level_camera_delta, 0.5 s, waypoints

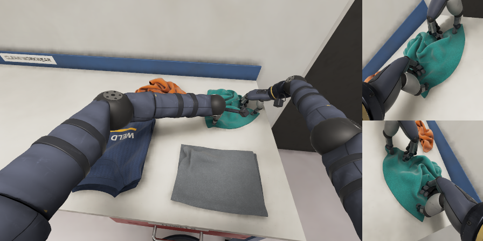R 320 565 561, -4 100 3, -81 -5 59, 29, tips 15 26 123, 21 70 125, 4 70 125, -13 69 122, -28 71 109. L 154 565 505, 1 100 6, -27 6 -96, 29, tips 15 -28 124, 21 -71 126, 4 -71 125, -12 -71 122, -27 -73 109. Base. Head 6 49. Camera 1382, 0 75 66, 100 0 0

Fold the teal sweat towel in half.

R502505500500500500471t502523494i499487497m500492498r500494500l500494500 L500506500500500500479t502483495i500512497m500506498r500506500l500506500 B500500500 E500500
